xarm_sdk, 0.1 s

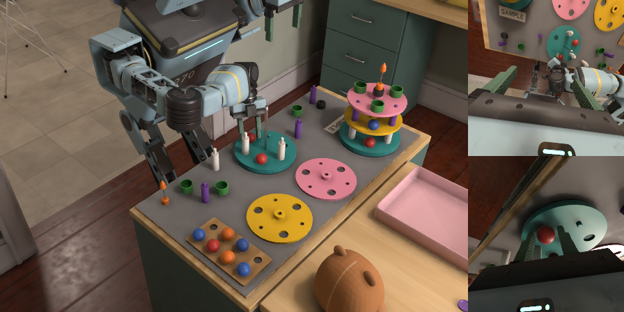R 393 -24 48, 27 -15 -95, 50 87 0, 45. L 426 74 396, 0 0 -100, 0 -100 0, 110. Base. Camera 1229 -957 1022, -53 55 -65, 72 69 -1
right.set_servo_cartesian([393.0, -23.9, 48.1, 180.0, 18.1, 150.3])
right.set_gripper_position(346)
left.set_servo_cartesian([426.1, 73.8, 395.6, 179.8, -0.2, 0.1])
left.set_gripper_position(850)
base.move(0.0, 0.0, 0.0)

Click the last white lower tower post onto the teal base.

right.set_servo_cartesian([392.3, -23.8, 52.2, 180.0, 18.1, 149.7])
right.set_gripper_position(384)
left.set_servo_cartesian([426.1, 73.7, 395.6, 179.8, -0.2, 0.1])
